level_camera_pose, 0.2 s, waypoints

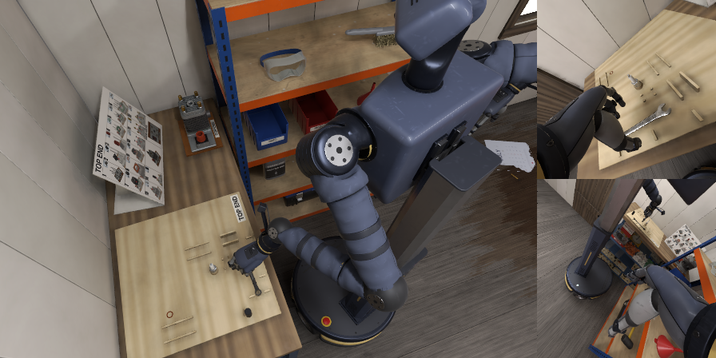R 693 893 793, 0 100 0, -88 0 -47, 96, tips 15 -12 123, 21 106 124, 4 106 125, -13 107 122, -28 104 102. L -105 1057 377, -2 100 0, 93 2 36, 46, tips 15 -3 124, 15 -84 118, 6 -44 74, -10 -41 65, -21 -39 60. Base. Camera 1135, -3 83 55, 100 4 0
R673723448500600500412500453096t500500500i500500500m500500500r500500500l500500500 L474764344498600500593502536046t500500500i500500500m500500500r500500500l500500500 B500500500

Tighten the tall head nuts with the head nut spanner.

L474769344498600499592502538030t501487483i501511490l500499499
